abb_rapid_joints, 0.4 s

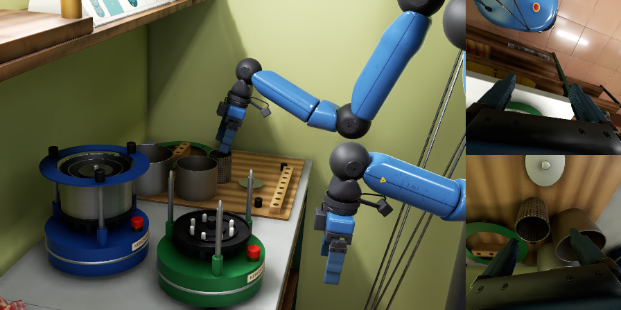R joints 18 14 100 8 -99 -26, 552 -336 134, 29 6 -96, -18 98 1, 89. L joints 6 -25 135 0 -106 -6, 282 235 100, 6 0 -100, 0 100 0, 94. Torso joints 731. Base. Camera 429 1271 719, 5 -93 -36, -100 -8 5
T_ROB_R: MoveAbsJ [18.1,14.1,99.9,8.4,-99.0,-25.9], vmax, fine, tool0;
T_ROB_R: g_MoveTo 89.5;
T_ROB_L: MoveAbsJ [5.8,-25.5,135.0,0.3,-106.2,-5.9], vmax, fine, tool0;
T_ROB_L: g_MoveTo 94.0;
Set_torso [730.7];
Set_base [0.0,0.0,0.0];

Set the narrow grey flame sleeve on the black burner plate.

T_ROB_R: MoveAbsJ [19.5,15.6,96.2,7.5,-97.5,-26.6], vmax, fine, tool0;
